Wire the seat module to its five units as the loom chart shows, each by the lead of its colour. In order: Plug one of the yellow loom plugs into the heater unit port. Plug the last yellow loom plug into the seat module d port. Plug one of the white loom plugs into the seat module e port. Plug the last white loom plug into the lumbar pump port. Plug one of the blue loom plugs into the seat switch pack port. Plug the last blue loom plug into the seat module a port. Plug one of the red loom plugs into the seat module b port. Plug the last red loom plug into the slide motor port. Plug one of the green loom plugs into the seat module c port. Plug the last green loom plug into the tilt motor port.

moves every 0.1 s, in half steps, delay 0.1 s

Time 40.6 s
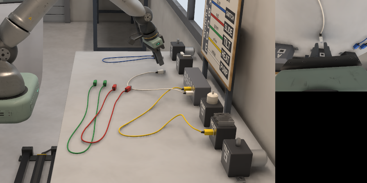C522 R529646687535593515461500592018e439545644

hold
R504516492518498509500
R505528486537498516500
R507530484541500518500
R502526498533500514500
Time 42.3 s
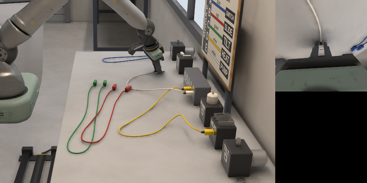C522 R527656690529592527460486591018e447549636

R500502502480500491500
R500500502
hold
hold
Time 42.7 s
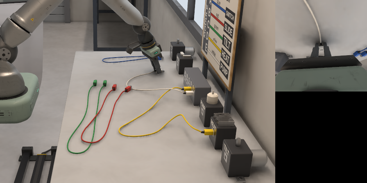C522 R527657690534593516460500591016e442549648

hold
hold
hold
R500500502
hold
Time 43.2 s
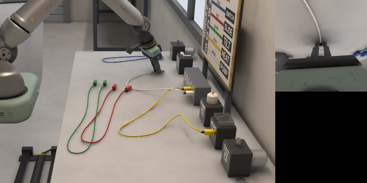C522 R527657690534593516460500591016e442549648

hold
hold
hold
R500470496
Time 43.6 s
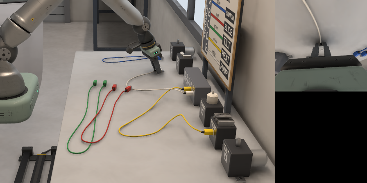C522 R527657690534593516460500591016e442549648

R501442486
R505446446500504498500
R511468403500510496500
R514482379502510496500
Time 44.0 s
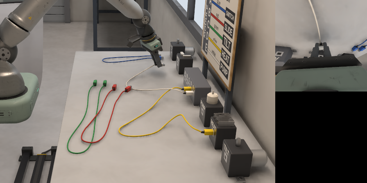C522 R527648685535592515461500592016e439544644

R514490375502510496500
R513496373502510498500
R512494375500510498500
R514494375500510496500
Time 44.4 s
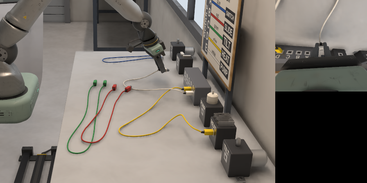C522 R530645658539591513468500595016e437539630

R514494375500510496500
R513494373502510496500
R514494375502510496500
R514494375500510496500
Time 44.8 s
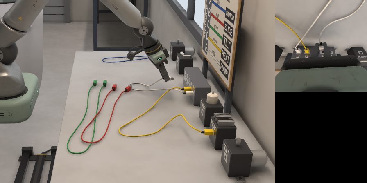C522 R533644630543590511475500597016e436537616

R514494375500510496500
R514494375500510494500
R514494375500510494500
R514496375502510496500
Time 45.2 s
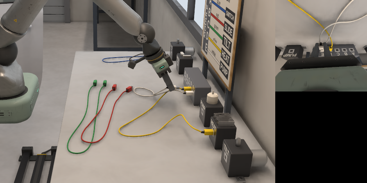C522 R535643606546589508482501598016e435538602

R516496375502510496500
R526508390500510496500
R535520412500508496500
R539530448
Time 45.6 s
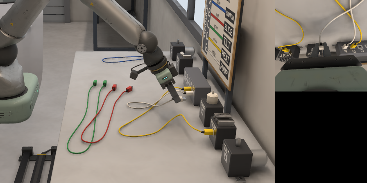C522 R538642579549587505489500599016e436542589

R537530480
R528522499
R514512501
R504504500
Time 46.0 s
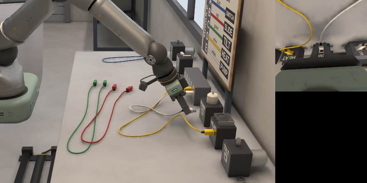C522 R547648569550586504492500600016e442550584

hold
hold
hold
hold
R508498500
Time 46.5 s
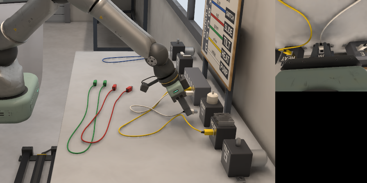C522 R548649569551586504492501600016e443551584

R514498501498500500500
R516500501
R514500503
R514500501
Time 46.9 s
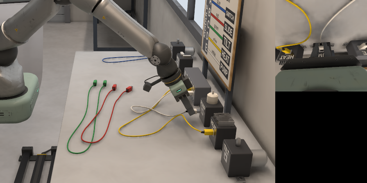C522 R550649569550586503492501600016e444552585

R512502501
R514500501
R518498501
R522498503
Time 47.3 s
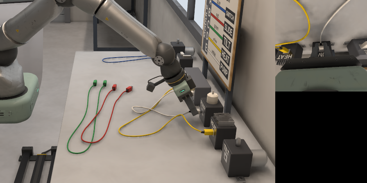C522 R553649570550587503492501600016e446554586

R524498503
R522500503
hold
R514498501
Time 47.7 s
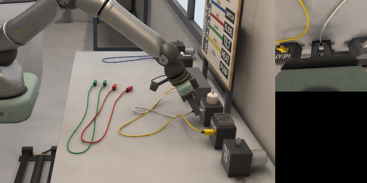C522 R555649570549587503492501600016e448556587

hold
R512498501
R506498502
R498498500
R496498500
hold
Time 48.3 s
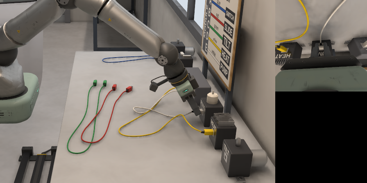C522 R555649570550586503492501600016e448555586

hold
R496498500500500500510
R496498500500500500509
hold
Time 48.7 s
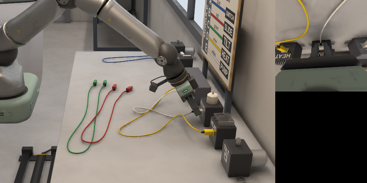C522 R555649570551586503492502600026e448555586

hold
R494490502
R484468505
R475460527500500502500
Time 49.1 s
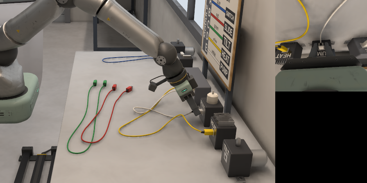C522 R554648570551586503492501600025e447554586

R473472565500498504500
R473488598500496504500
R472494608500494504500
R470498610500494504493
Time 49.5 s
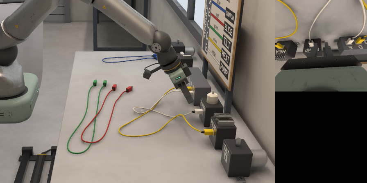C522 R549642583549587504491501600025e442546594

R472500612500496504500
R472500612500496506500
R472498612500496506500
R474498612498496504500
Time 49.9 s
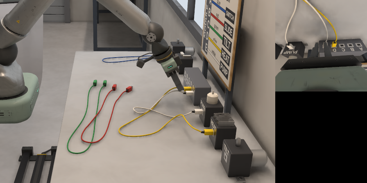C522 R543641604547588505487501599018e439540607

R472500610498496504500
R475500597500496504500
R482500573500496502500
R488500547
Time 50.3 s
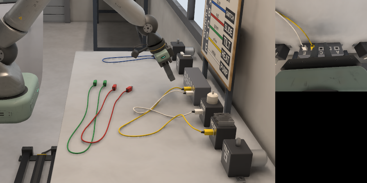C522 R537641631543590506484501599018e437538620

R495500520500498502500
hold
hold
hold
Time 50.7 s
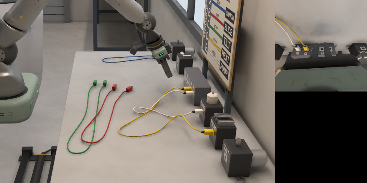C522 R535641637542590507482501598018e436537623

B500505500
B500517500
B500533500
B500544500
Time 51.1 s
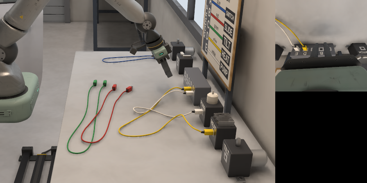C522 R535641638542590507482500598018e436537626

B500548500
B500543500
B500531500
B500514500
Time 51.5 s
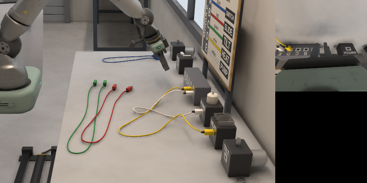C522 R533641659542590507482501598018e434537645

hold
hold
hold
hold
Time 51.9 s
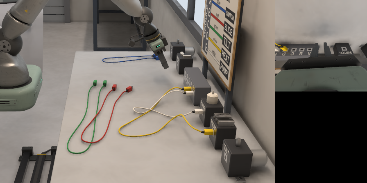C522 R533641662542590507482501598018e434537649

hold
R499500526
R497500556500498502500
R494500584498496504500
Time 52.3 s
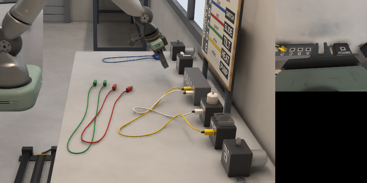C522 R533641664542590507482500598018e434537650

R493500602498496504500
R494502614500496504500
R494502614500496504500
R492502613500496504500
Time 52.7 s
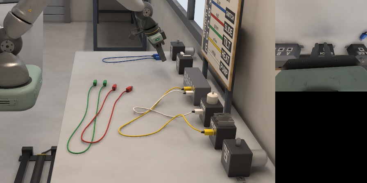C522 R532641686539592508479500598018e435540661

R492500615498494502500
R494500614498494502500
R494502612500496504500
R494506606500496504500
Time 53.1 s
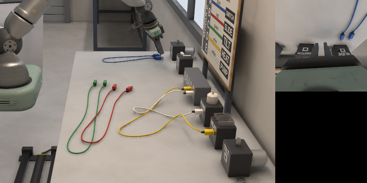C522 R531642714536593508475501597018e436545674

R493512598500496502500
R494518574
R494520546
R497514524
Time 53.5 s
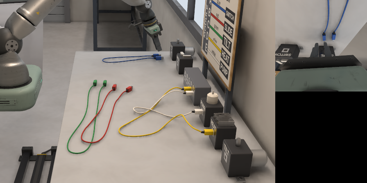C522 R529645733534594509474501596018e438553685

R499508514
hold
hold
R500500500
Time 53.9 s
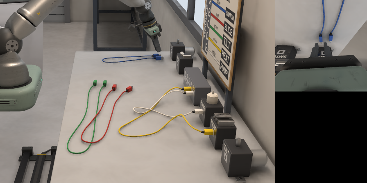C522 R529646735535593509473500596018e438555687

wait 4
R500500498
hold
hold
hold
R498514508480500497500
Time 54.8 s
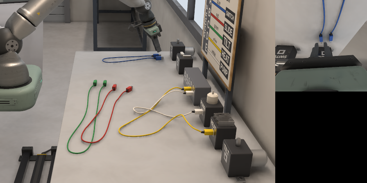C522 R529646735535593509473500596018e438554687

R497528514460500492500
R495532516459500488500
R498526504467502488500
R500520500480502493500
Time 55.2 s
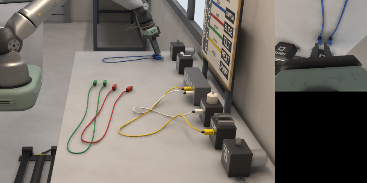C522 R528651737539592489474522594018e436562698

R500518500
R504508492
R505508486
R505510484
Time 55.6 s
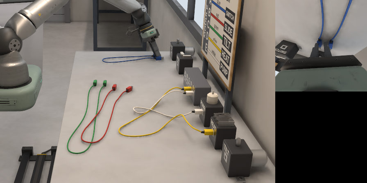C522 R529654737542589481476531592018e435566703

R505512486
R503510488
R503506488504498502500
R501504490518498505500
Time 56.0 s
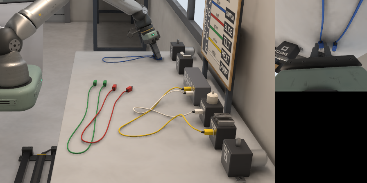C522 R530655733541589480476531592018e435565702

R502504492535500510500
R500506492541502512500
R500506494537500510482
R500502498522500505500
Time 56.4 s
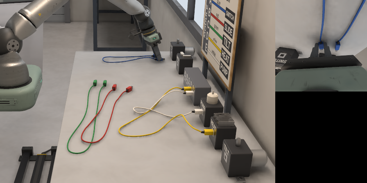C522 R530656731537593496474514596018e439560691

hold
hold
hold
hold
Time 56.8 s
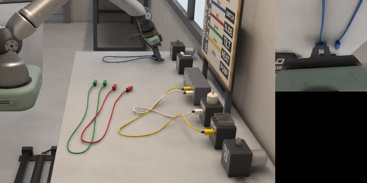C522 R530657731534594509474500597016e441558686

R494472496
R487446487
R487442449500506500500
R497458408500514502500
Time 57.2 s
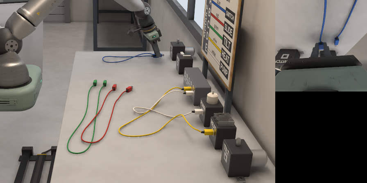C522 R528649729535593509475500597016e439554685

R504470384500516502500
R508480381498516500500
R518494391498516500500
R531508406500516500500
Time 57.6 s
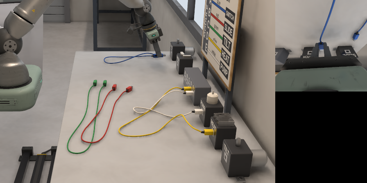C522 R529643704535594504486500599016e435544674

R539520442
R537526480
R526520499498500500500
R514510499
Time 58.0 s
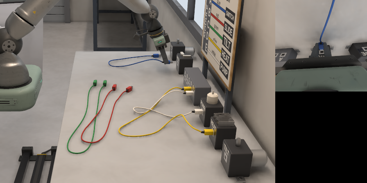C522 R537648694535594503492500600016e440547669

hold
hold
R500500500
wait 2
R508500500
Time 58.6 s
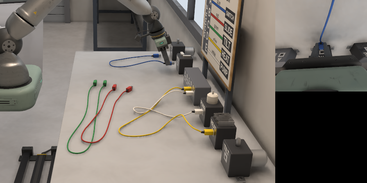C522 R538648694535594502492501600016e442549670

R514500501502500502500
R516500503
R514500501500500500500
R514500503
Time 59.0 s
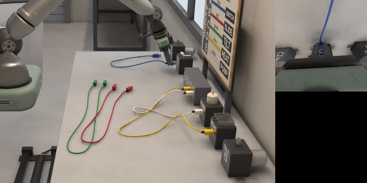C522 R540648694534594503492500600016e444550669

R514500501
R516500501
R518500501
R522500501
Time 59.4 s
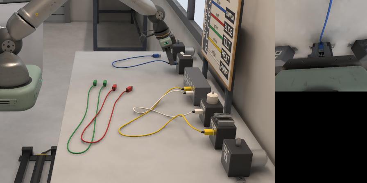C522 R543648694534594503492500600016e446553670

R526502501
R524502501
hold
hold
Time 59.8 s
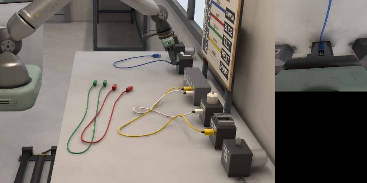C522 R545648694533594502492500600016e448555670

R508500500
R500500498
R498500498
hold
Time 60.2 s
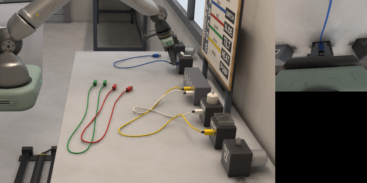C522 R545648694534594503492500600016e447554670

R498500498
hold
R498500498500500500510
R498500498500500500509
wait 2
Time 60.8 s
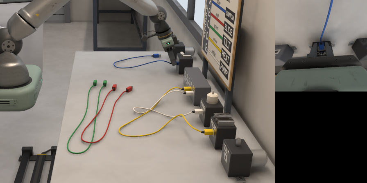C522 R545649694535594503492500600026e446553669

R498496500
R490478503
R481462511
R470466546500496502500
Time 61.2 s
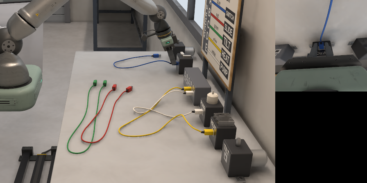C522 R544647694535594503492500600025e445552669

R468482580500490502493
R467494602498488502500
R467498606498488502500
R466502608500486502500
